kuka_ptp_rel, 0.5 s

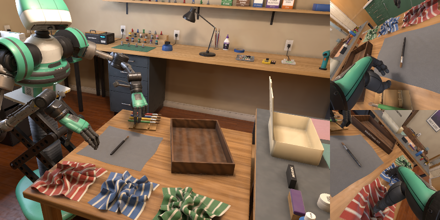R joints 11 33 12 123 46 -89 -7, 464 -298 871, 0 1 -100, 94 34 1, 96, tips 15 -12 123, 21 106 124, 4 106 125, -13 107 122, -28 104 102. L joints 66 45 -69 102 67 -54 2, 525 70 820, 0 -1 -100, -63 78 -1, 22, tips 15 -29 124, 24 -65 126, 7 -65 125, -10 -40 66, -21 -39 59. Torso joints 217. Base. Camera 1040 -1003 1425, -29 86 -42, 94 34 4

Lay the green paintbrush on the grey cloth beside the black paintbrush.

L: PTP_REL {A1 -0.85, A2 4.02, A3 4.20, A4 -8.92, A5 22.97, A6 -5.02, A7 -37.39}
L: GRIP(21.6)
